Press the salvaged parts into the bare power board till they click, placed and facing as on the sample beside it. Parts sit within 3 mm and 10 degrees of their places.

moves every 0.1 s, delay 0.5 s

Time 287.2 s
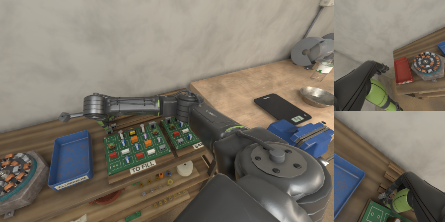C545 R437629354503600497466504594000t514536624i516556625m507545562r490543556l478541551e521586340 L362558248500600501567500425096t515512623i521394624m504394625r487393622l472396602e402519157 E458543

R502505500t506534482i507467481r500500499
R502506500500500500500
R501506500
R501506500
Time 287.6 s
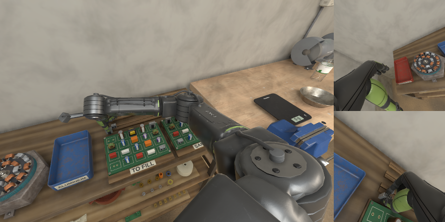C545 R437629354503600496466505594000t515537624i516556625m507545563r490543556l478542551e521586340 L362558248500600501567500425096t515512623i521394624m504394625r487393622l472396602e402519157 E458543

R502506500
R502506499
R502508499
hold
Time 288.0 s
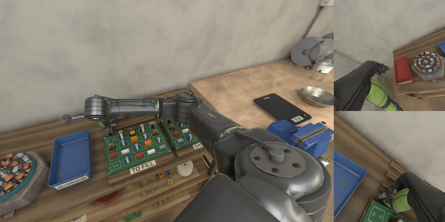C545 R437631354504600496465505593000t515538624i516556625m507545563r490543556l478541551e521587339 L362558248500600501567500425096t515512623i521394624m504394625r487393622l472396602e402519157 E458543

R502507500
R502499500
R502490499
R502486499
